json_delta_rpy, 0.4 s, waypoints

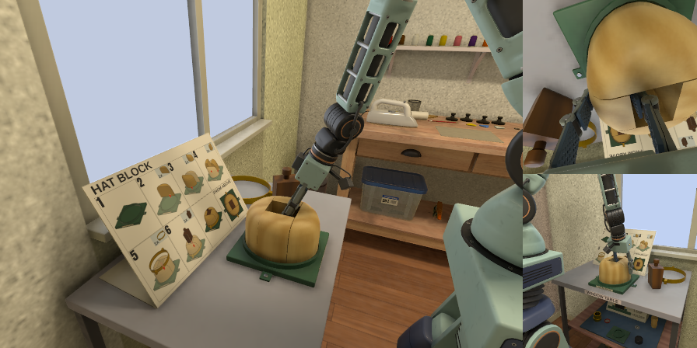R 433 -164 85, 38 1 -93, -4 100 0, 56. Base. Camera 249 442 496, 36 -83 -43, -91 -41 2

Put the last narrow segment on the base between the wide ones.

{"arm": {"position": {"x": 0.0, "y": 0.0, "z": -2.0}, "grip": 0.53}, "base": {"forward": -0.1, "left": -0.1, "turn_left": 0.0}}
